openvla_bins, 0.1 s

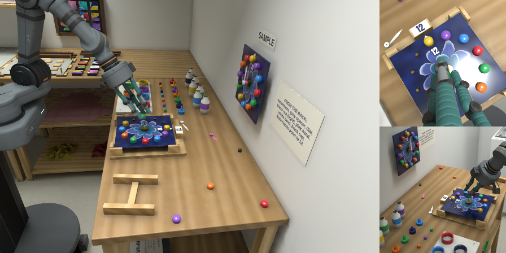R -178 -54 996, 49 79 37, 27 27 -92, 28. Camera 591, 6 -85 -52

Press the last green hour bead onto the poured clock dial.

119 126 140 128 128 128 38
